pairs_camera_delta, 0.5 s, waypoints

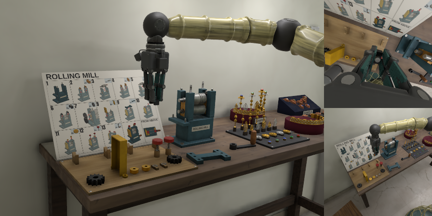R -28 -43 1133, -4 98 21, 81 -9 58, 18. Base. Camera 400, 4 -98 -22

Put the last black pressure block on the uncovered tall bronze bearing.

position x=+108 y=-92 z=+100 rotation rx=-0.1 ry=+2.1 rz=+0.1 grip=-18 | base forward=+0 left=+0 turn_left=+0.0
